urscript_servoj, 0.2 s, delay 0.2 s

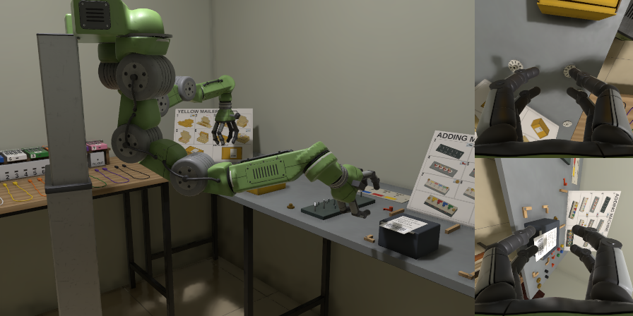R joints 40 -12 64 54 75 -88 -33, 609 -410 154, 81 27 -53, 50 16 85, 57, tips 19 -36 146, 18 37 147, -18 36 146, -18 -36 147. L joints 34 49 43 4 40 -118 26, 582 526 157, -1 0 -100, -94 -34 1, 46, tips 18 31 147, 18 -31 147, -18 -31 146, -18 31 147. Torso joints 694. Base. Camera -138 -1287 510, 38 90 -22, 92 -40 -1
servoj([0.7055, -0.2088, 1.1138, 0.9474, 1.3033, -1.5281, -0.5781]) # right
rq_move(140) # right
set_thumb([0.019, -0.036, 0.146]) # right
set_index([0.018, 0.037, 0.147]) # right
set_middle([-0.018, 0.036, 0.146]) # right
set_ring([-0.018, -0.036, 0.147]) # right
servoj([0.5901, 0.8536, 0.7561, 0.0632, 0.6970, -2.0651, 0.4515]) # left
rq_move(162) # left
set_thumb([0.018, 0.031, 0.147]) # left
set_index([0.018, -0.031, 0.147]) # left
set_middle([-0.018, -0.031, 0.146]) # left
set_ring([-0.018, 0.031, 0.147]) # left
set_torso([0.694])
set_base([0.000, 0.000, 0.0000])

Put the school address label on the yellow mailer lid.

servoj([0.6932, -0.2167, 1.1184, 0.9562, 1.2882, -1.5202, -0.5721]) # right
set_thumb([0.019, -0.036, 0.147]) # right
set_index([0.018, 0.037, 0.146]) # right
set_middle([-0.018, 0.036, 0.147]) # right
servoj([0.5958, 0.8817, 0.7082, 0.0698, 0.6922, -2.0504, 0.4379]) # left
set_thumb([0.018, 0.031, 0.146]) # left
set_index([0.018, -0.030, 0.147]) # left
set_middle([-0.018, -0.031, 0.147]) # left
set_base([-0.008, -0.033, -0.0806])
